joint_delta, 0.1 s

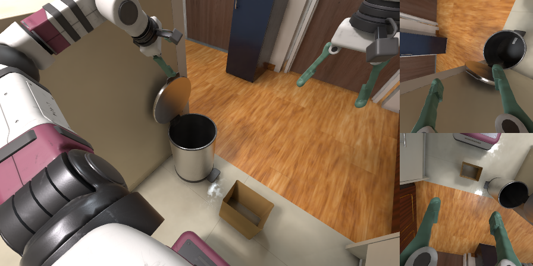R joints 111 4 10 -156 115 -156, 527 27 393, 0 0 -100, 0 100 0, 100. L joints 18 98 90 -91 66 -52, 478 461 356, 66 9 -74, -62 -49 -61, 100. Torso joints 344. Camera 111 49 609, 51 41 -75, 63 -78 0

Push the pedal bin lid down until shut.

R495500510500506502500 L505460485445485598500
